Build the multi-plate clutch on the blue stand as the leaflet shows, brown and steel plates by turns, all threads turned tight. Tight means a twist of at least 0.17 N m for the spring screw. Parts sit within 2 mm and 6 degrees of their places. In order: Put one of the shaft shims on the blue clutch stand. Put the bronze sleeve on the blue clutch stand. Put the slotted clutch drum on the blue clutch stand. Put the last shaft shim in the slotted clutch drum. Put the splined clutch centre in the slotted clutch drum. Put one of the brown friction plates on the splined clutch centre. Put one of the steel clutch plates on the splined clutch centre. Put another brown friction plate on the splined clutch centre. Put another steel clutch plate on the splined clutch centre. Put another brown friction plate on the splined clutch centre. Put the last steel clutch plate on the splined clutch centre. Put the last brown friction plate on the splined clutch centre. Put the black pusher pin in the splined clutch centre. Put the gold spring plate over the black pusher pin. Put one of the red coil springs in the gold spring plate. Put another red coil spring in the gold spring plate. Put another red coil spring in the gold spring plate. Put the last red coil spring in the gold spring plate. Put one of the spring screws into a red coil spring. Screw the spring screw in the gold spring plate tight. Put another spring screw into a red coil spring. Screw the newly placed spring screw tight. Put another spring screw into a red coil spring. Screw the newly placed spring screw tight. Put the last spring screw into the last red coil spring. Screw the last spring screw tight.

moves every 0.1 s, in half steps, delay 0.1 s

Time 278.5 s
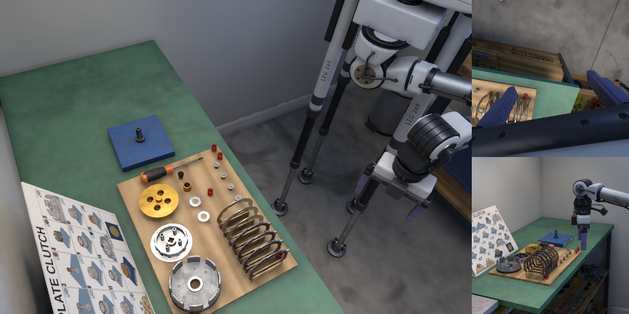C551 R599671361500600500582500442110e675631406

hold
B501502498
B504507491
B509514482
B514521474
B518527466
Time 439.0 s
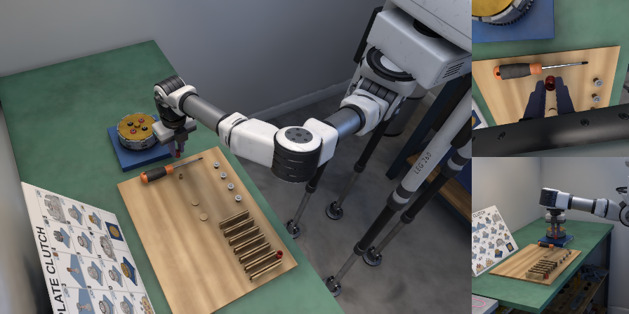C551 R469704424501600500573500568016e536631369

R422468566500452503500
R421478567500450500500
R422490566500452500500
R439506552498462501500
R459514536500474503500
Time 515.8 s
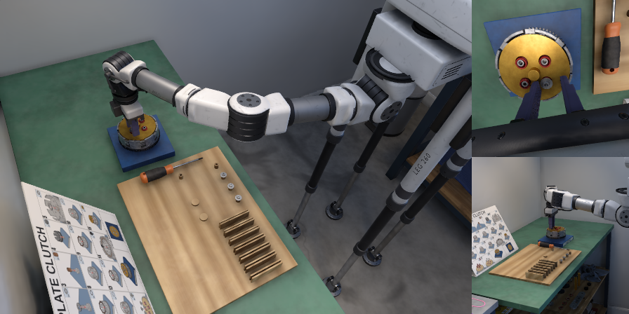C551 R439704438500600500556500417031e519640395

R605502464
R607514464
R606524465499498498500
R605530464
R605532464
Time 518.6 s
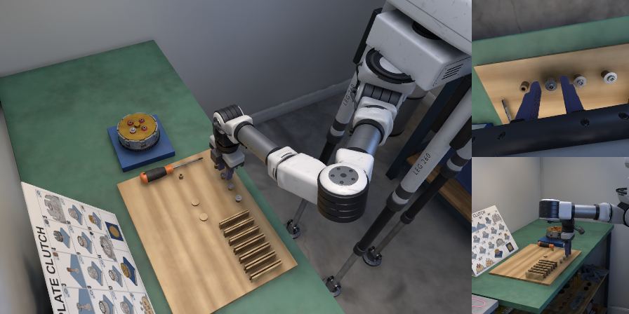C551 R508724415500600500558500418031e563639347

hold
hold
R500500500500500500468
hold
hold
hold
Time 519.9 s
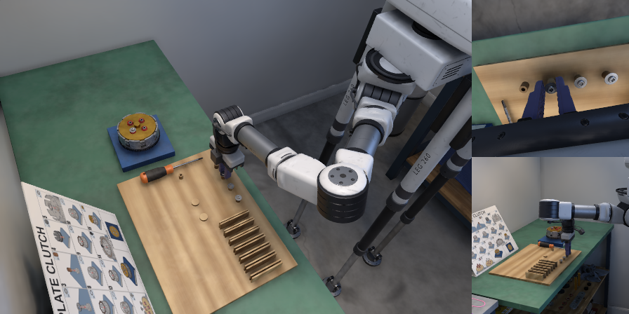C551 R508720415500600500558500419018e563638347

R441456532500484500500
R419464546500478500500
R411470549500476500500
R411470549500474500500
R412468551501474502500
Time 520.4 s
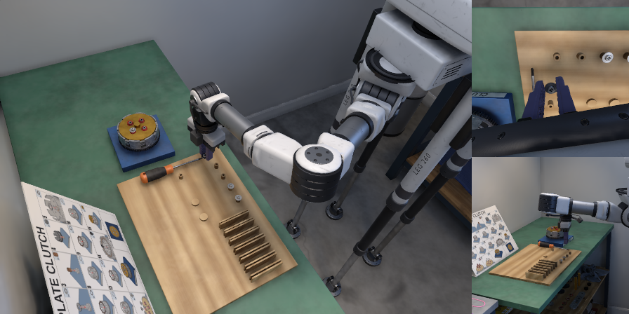C551 R489711426501600500572499431018e547635358

R412466551500476503500
R411466549498476501500
R410466550498476501500
R411468552500476500500
R410470550501476502500
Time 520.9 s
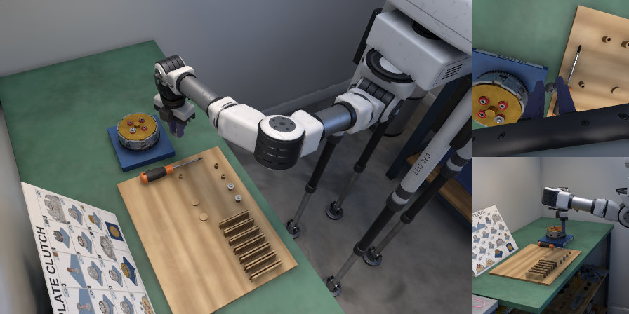C551 R466702439501600500586499448018e530633376

R410476550501474502500
R408488552500474503500
R412500551498476501500
R431510538498482501500
R455518524500488503500
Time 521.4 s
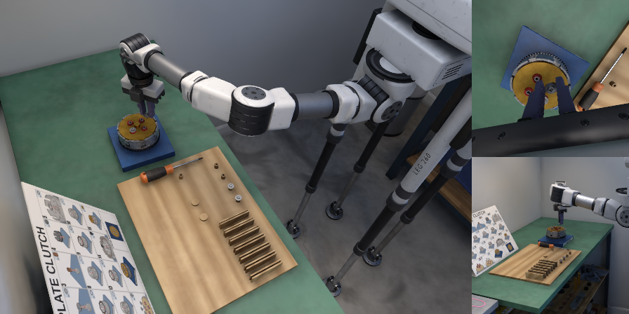C551 R445699452501600500595499467018e518636399

R478514511500494503500
hold
hold
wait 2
R502502499
R502506499
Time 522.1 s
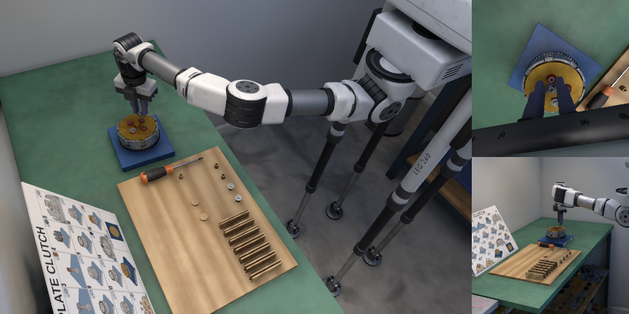C551 R442701453500600500595500470018e517637402

R502508499
R500510500
R500510500
R500510500
R500510500
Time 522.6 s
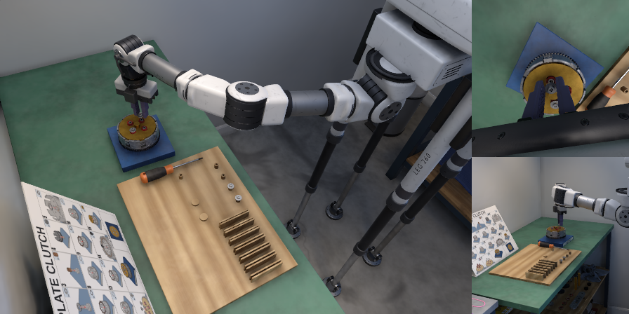C551 R442703453500600500595500470018e517638402

R500512500
R500512500
R500510500
R500510500
R500508500
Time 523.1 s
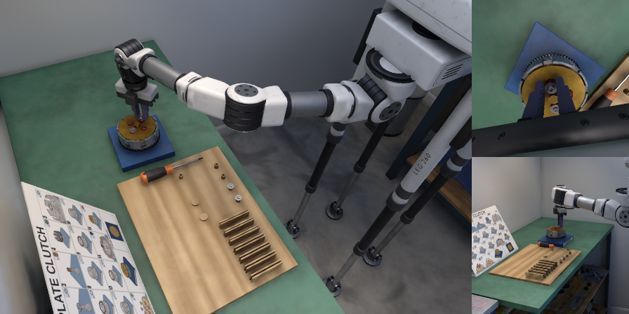C551 R442706453500600500595500470018e516640402

R500500500
hold
hold
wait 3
R502500499500542500500
R503500497500586500500
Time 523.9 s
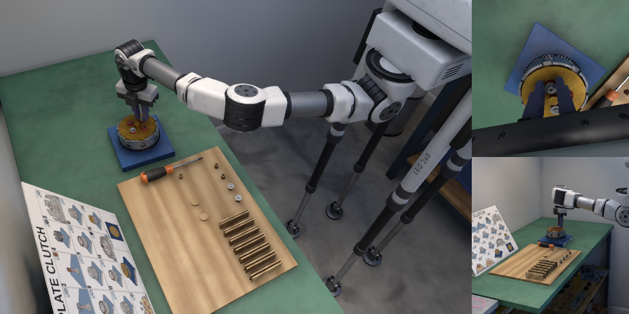C551 R442706453500600500595500468018e517640401

R503500497500608500500
R502500496500604500510
R502500496500578500507
hold
R500502503500472500500
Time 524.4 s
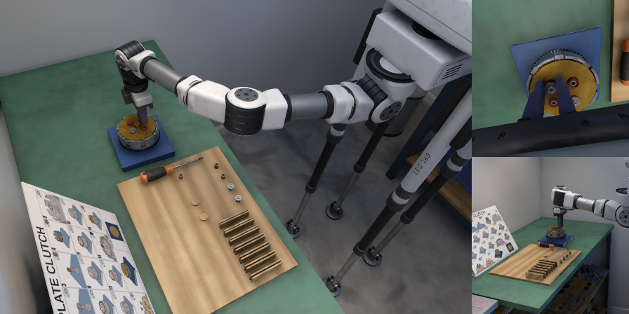C551 R443706452500600500543500410027e517641400

R498502504500418500500
R497502505500390500500
R497500503500384500500
R496500501500384500500
R494500499500382500500
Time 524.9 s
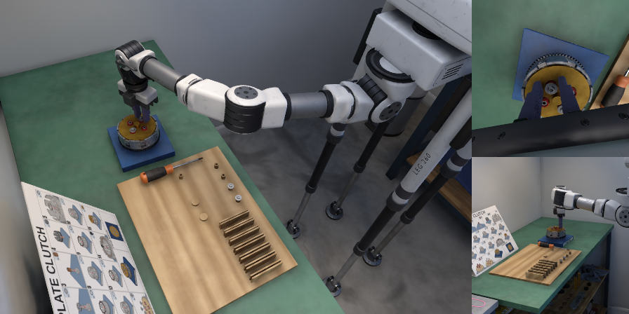C551 R442707453500600500594500465025e516640402

R494502499500382500500
R497502500500390500474
R497500500500420500500
hold
R500500500500528500500
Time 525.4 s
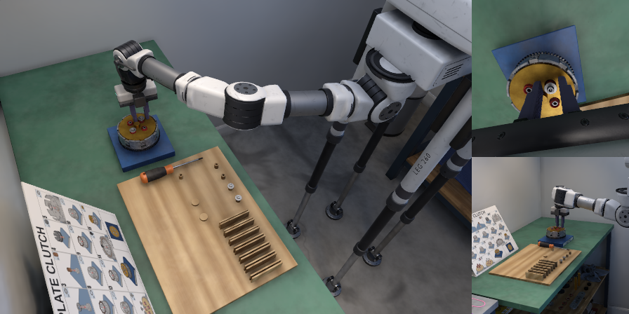C551 R441707453500600500588500547025e516639403

R504500502500582500500
R504500502500610500500
R506500501500616500500
R504500499500616500500
R504500499500616500500
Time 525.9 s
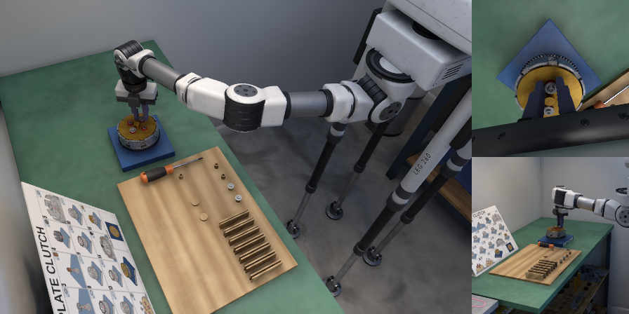C551 R442707453500600500597500475018e517641401

R503500497500618500500
R503500497500612500510
R503500497500580500507
R502500499500538500500
R500500503500472500500
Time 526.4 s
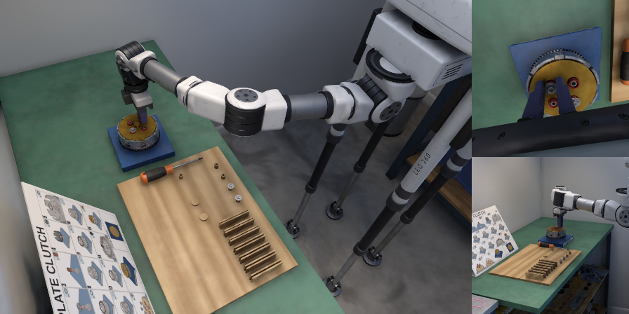C551 R443707452500600500543500410019e517642400

R498502504500418500500
R497502503500390500500
R496502501500384500500
R496500501500382500500
R496500501500382500500
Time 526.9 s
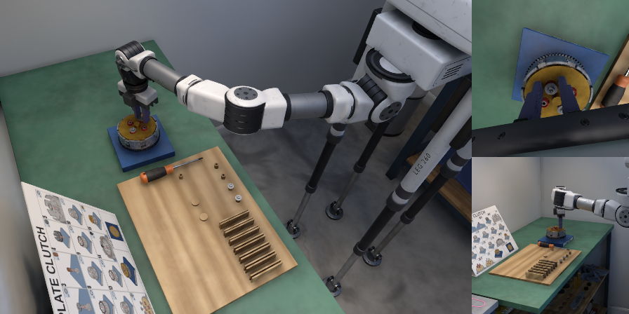C551 R442707453500600500594500465025e516641402

R494502499500384500500
R496502498501390502474
R497500500501420502500
R500498500500462500500
R501498502500528500500
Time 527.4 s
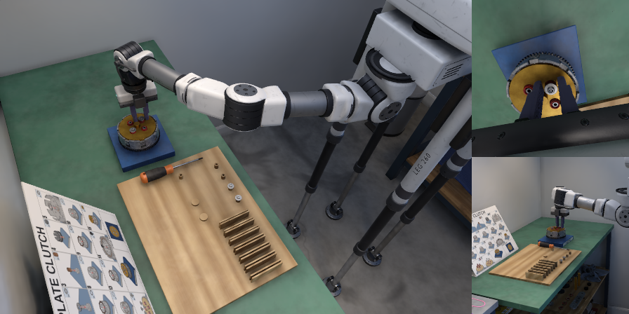C551 R441707453500600500588500547019e516640402

R503498503500582500500
R504498502500610500500
R504498502500616500500
R506498501500618500500
R504498499500618500500
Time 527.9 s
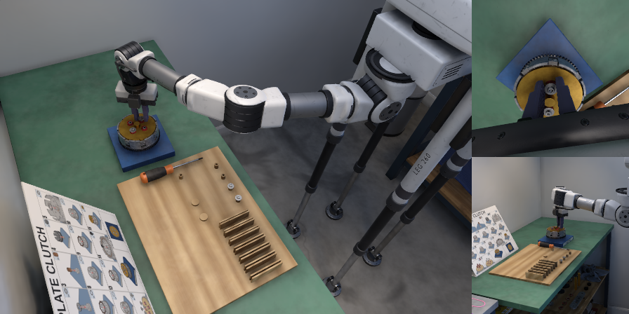C551 R442707453500600500597500475018e517641401

R504498499500616500500
R503498497500610500510
R503498497500580500507
R502498499500538500500
R501498502500472500500
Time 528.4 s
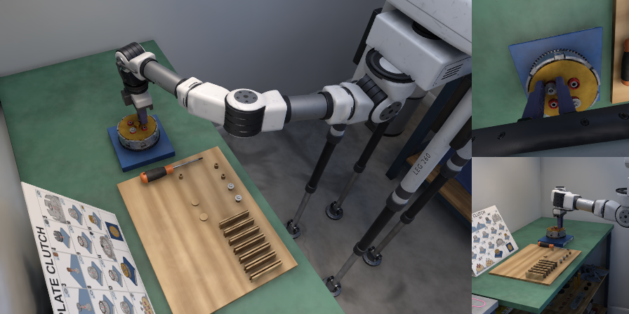C551 R443708452500600500543500410019e517642400

R500500503500418500500
R497502503500390500500
R494502502500384500500
R496500501500382500500
R496500501502382499500
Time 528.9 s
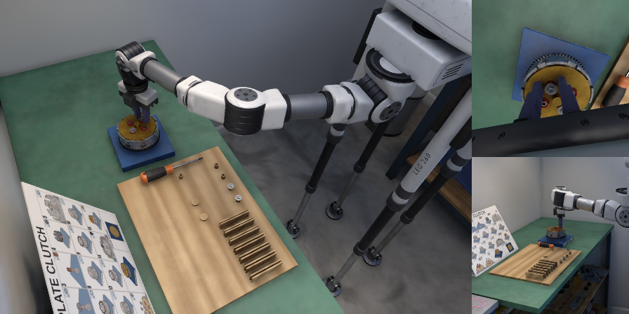C551 R442707453500600500590500456025e517642401

R496500498502384499500
R496500498500390500474
R497500500500420500500
R498500501500454500500e499488506
R500500500500482500500
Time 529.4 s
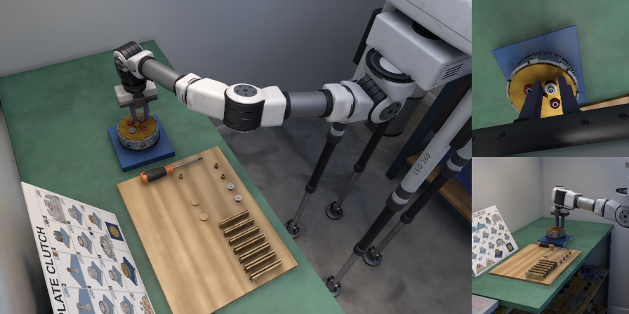C551 R441707453500600500587500550019e516640403

R500500500
hold
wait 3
R501500502500546500500
R504500502500592500500
R506500501500614500500
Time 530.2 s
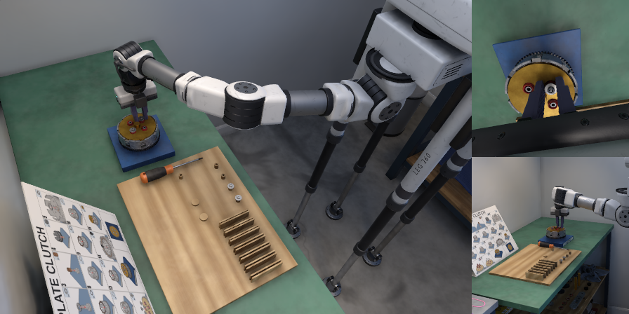C551 R441707453500600500594500535018e516640402

R504500499500616500500
R504500499500616500500
R504500499500616500500
R503500497500616500500
R503498497500610500510
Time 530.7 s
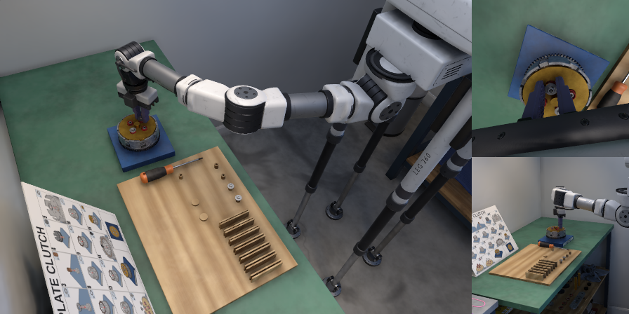C551 R442707453500600500578500438018e517641401

R503498497500580500507
R502498499500538500500
R498498501500474500500
R497500503500418500500
R498502504500390500500
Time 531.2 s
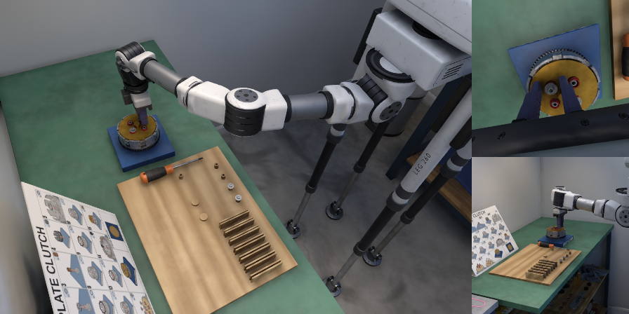C551 R443707452500600500557500418025e517641401

R497502503500384500500
R496500501500382500500
R494500499500382500500
R494500499500384500500
R496500501500390500474
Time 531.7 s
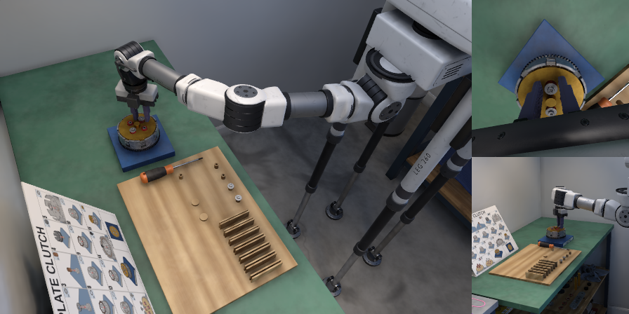C551 R442707453500600500600500507025e516640402

R497500500500420500500
R499500498500462500500
R500500500500528500500
R503500500500582500500
R504500502500610500500
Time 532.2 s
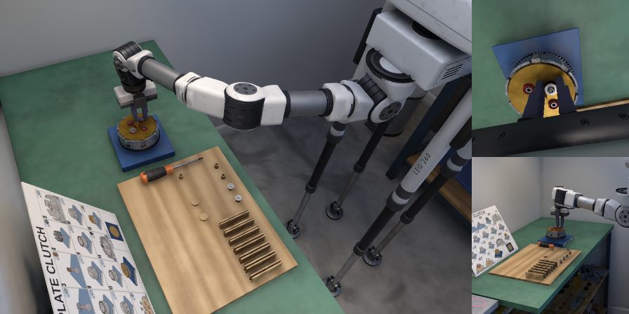C551 R441707453501600500594499535018e516640403

R506498501500616500500
R504498499500618500500
R504498499500618500500
R503498497500616500500
R503498497500610500510
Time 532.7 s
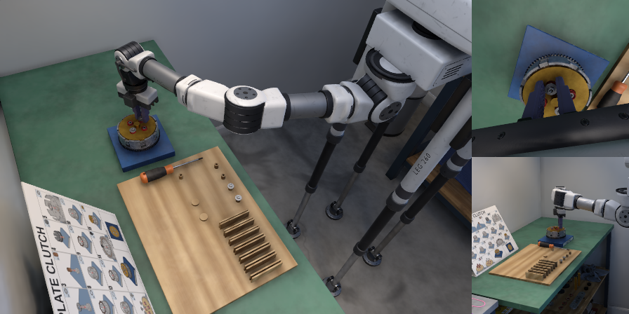C551 R442708453500600500578499438018e517642401

R503498497500580500507
R502498499500538500500
R498498501500472500500
R497498503500418500500
R497502503500390500500
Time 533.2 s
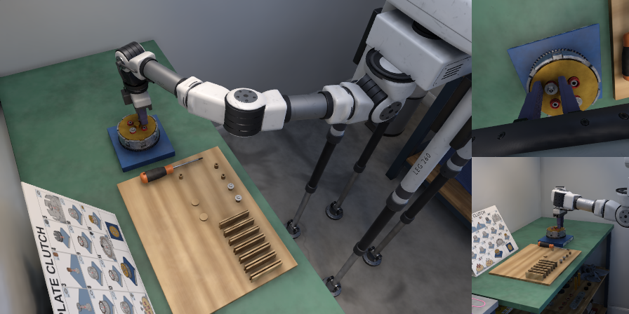C551 R443707452500600500557500418025e517642401

R497502503500384500500
R497500503500382500500
R496500501500382500500
R494500499500384500500
R496500498500390500474
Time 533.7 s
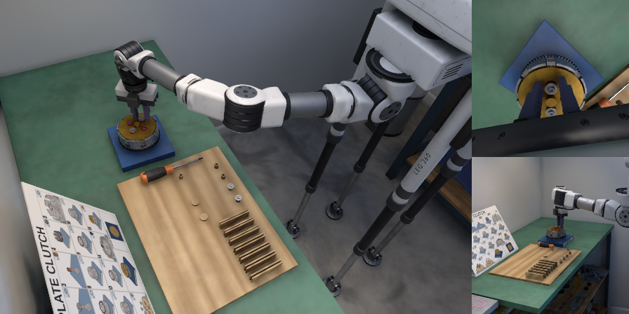C551 R442707453500600500600500507025e516641402

R497500500500420500500
R500500500500462500500
R501500502501528502500
R504500502501584502500
R504500502500612500500
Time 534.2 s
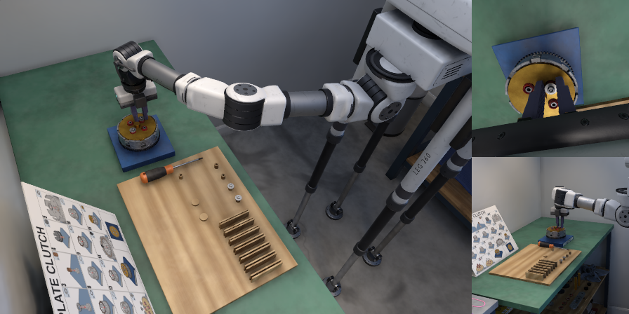C551 R441707453500600500594500535018e516640402

R506500501500616500500
R504500499500616500500
R504500499500616500500
R503500497500616500500
R503500497500610500510
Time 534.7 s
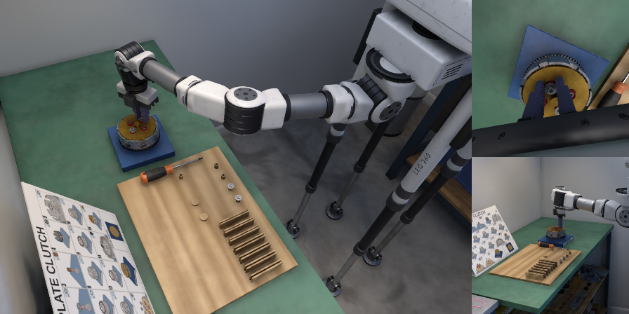C551 R442707453500600500584500446018e517642401

R503498497500580500507
R502498499500538500500
R500498503500474500500
R498500504500418500500
R497500503500388500500
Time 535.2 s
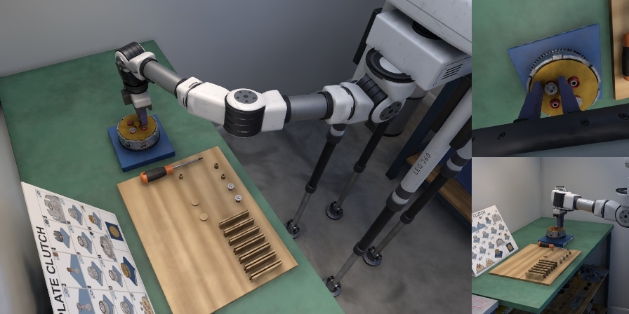C551 R443707452501600500549500413025e517642400

R496500501500384500500
R496500501500384500500
R496500501500384500500
R494500499500382500500
R496500498500388500474
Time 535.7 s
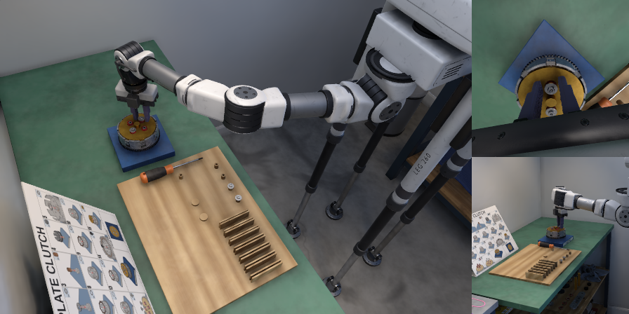C551 R442707453500600500600500506025e516641402

R497502500500420500500
R500500500500456500500
R500500500500482500500
hold
hold
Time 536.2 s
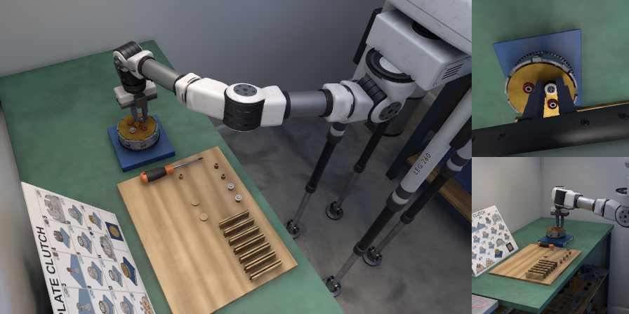C551 R441707453500600500584500554018e516640403

hold
hold
R501500502500546500500
R504500502500592500500
R504500502500614500500
R504498499500616500500
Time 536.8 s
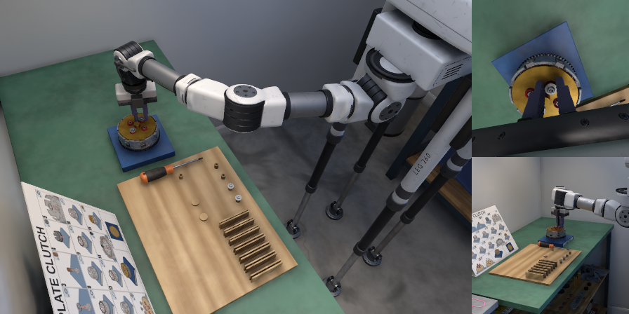C551 R442707453500600500600500506018e516641402

R504498499500616500500
R504498499500616500500
R503498497500616500500
R503498497500612500510
R503498497500580500507
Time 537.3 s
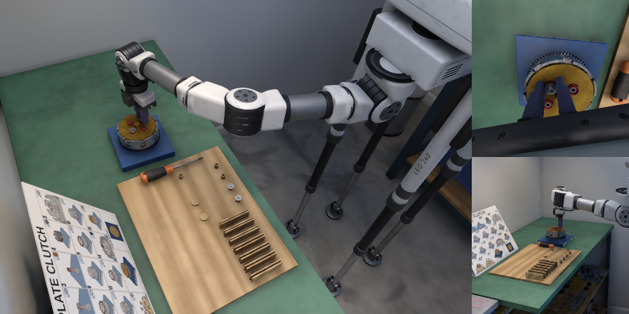C551 R443708452500600500557500418018e517643400

R502498499500538500500
R498498501500472500500
R497500503500418500500
R497502503500390500500
R497500503500384500500
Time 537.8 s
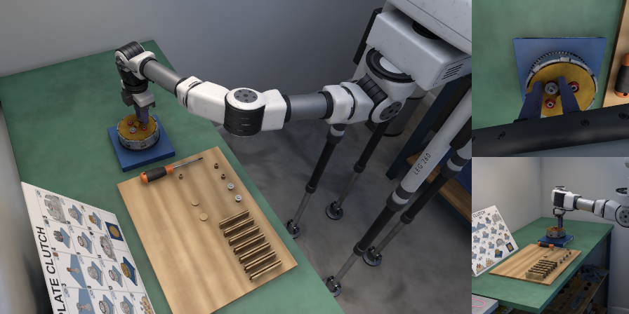C551 R443707453500600500572500431025e517642401

R496500501500382500500
R496500501500384500500
R496500501500384500500e501490504
R497500500500390500474
R497500500500420500500
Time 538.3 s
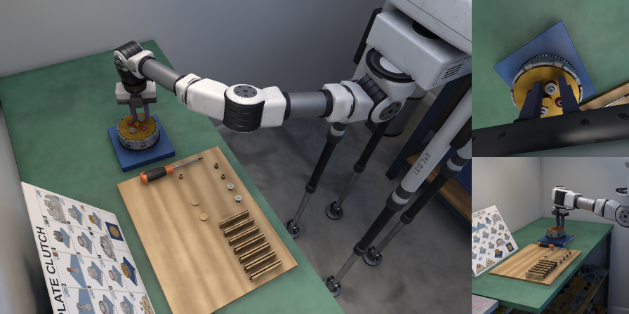C551 R441707453500600500594500535025e516640402

R497502500500462500500
R500500500500526500500
R503500500500582500500
R506500501500612500500
R506500501500616500500
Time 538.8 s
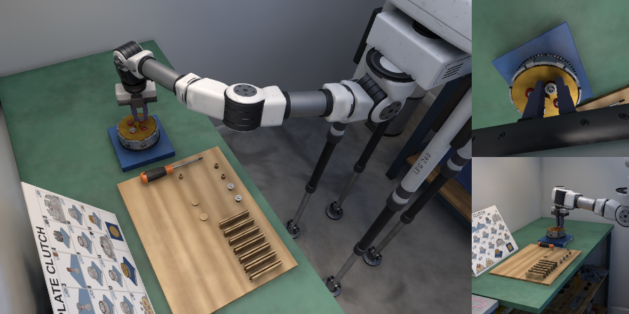C551 R442707453500600500600500506018e516641402

R504500499500616500500
R504500499500616500500
R503500497500618500500
R503500497500612500510
R502500499500580500507
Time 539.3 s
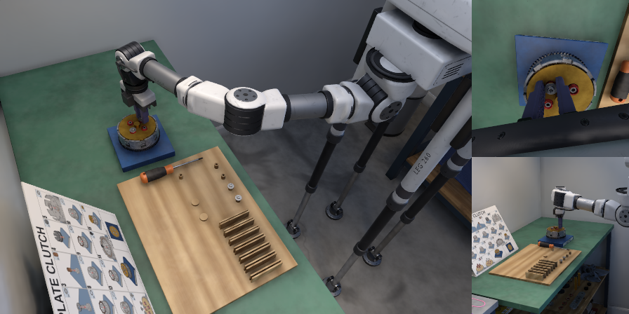C551 R443707452500600500557500418018e517642400

R502500499500538500500
R498500501500472500500
R497500503500418500500
R497498503501390502500
R496500501501384502500
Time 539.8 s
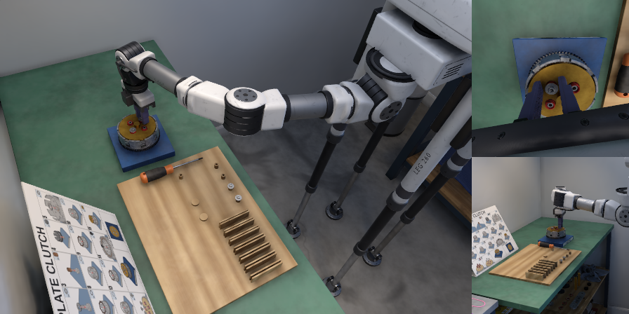C551 R442707453500600500579500438025e517642401

R496500501500382500500
R496500501502382499500
R496500501500384500500
R496500498500390500474
R497500500500420500500
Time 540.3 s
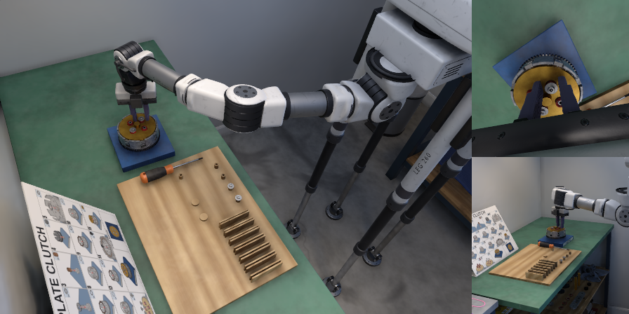C551 R441707453500600500594500535025e516641402

R499500498500462500500
R501500502500528500500
R504500502500582500500
R504500502500610500500
R506500501500616500500
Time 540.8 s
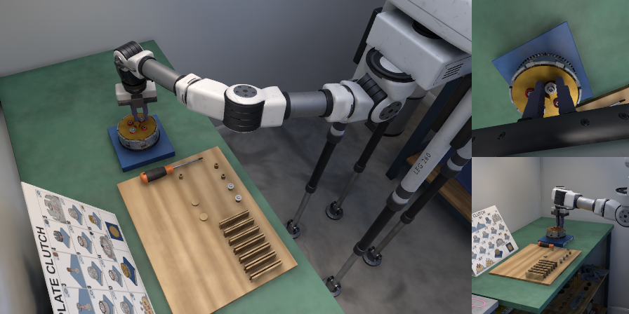C551 R442707453500600500600500506018e516641402

R504500499500618500500
R504500499500618500500
R503500497500616500500
R503500497500610500510
R503500497500580500507
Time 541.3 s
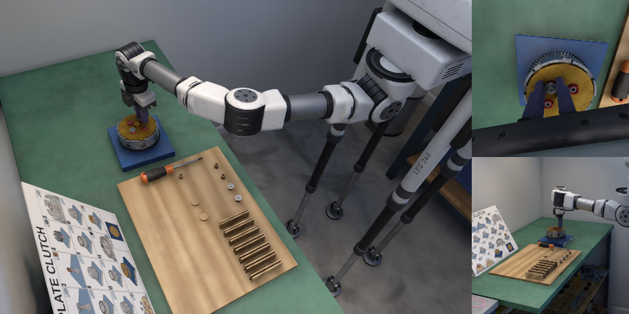C551 R443707452500600500564500423018e517642400

R502500499500538500500
R500500503500472500500
R498500504500418500500
R497500503500390500500
R496500501500384500500
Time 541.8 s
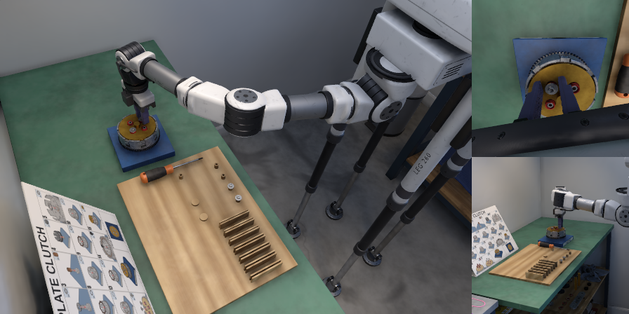C551 R443707453500600500579500438025e517642401

R496500501500382500500
R496500501500384500500
R496500501500384500500
R496500498500390500474
R496500498500420500500
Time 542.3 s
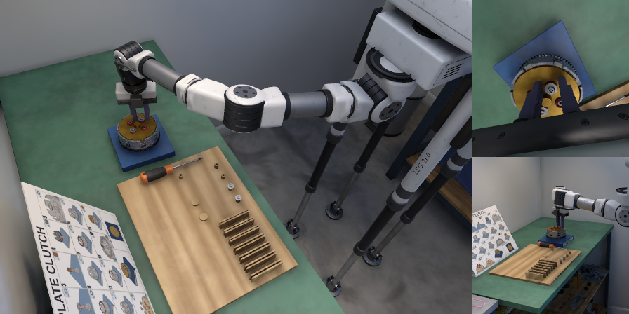C551 R441707453500600500594500535025e516641402

R499500498500454500500
R500500500500480500500
R500500500
hold
hold
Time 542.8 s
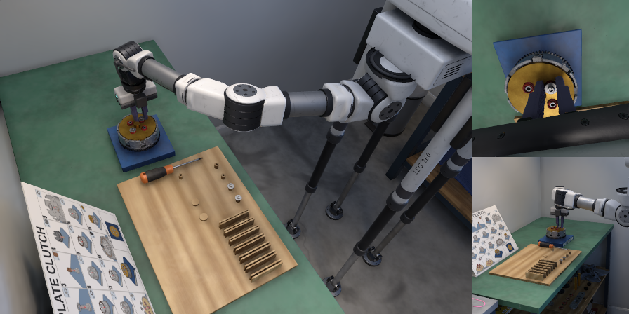C551 R441707453500600500584500554018e516641403

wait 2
R501500502500546500500
R504500502500592500500
R506500501500616500500
R506500501500616500500
R504500499500616500500
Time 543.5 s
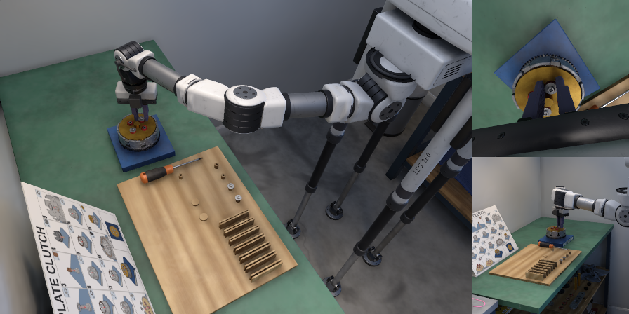C551 R442707453500600500599500485018e516641401

R504500499500616500500
R503498497500618500500
R503498497500612500510
R503498497500580500507
R502498499500538500500
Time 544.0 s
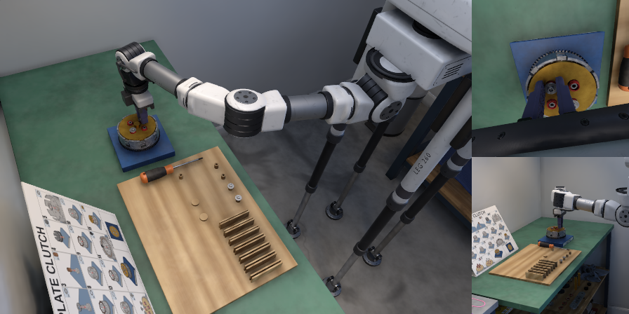C551 R443707452500600500546500411020e517643400

R500500503500472500500
R498500504500418500500
R497500503500390500500
R496500501500384500500
R496500501500382500500
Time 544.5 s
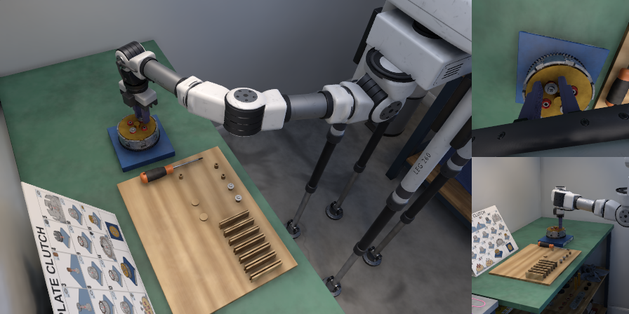C551 R442707453500600500590500456025e517642401

R496500501500382500500
R494500499500384500500e499488508
R494500499502390499474
R497500500500420500500
R500500500500462500500
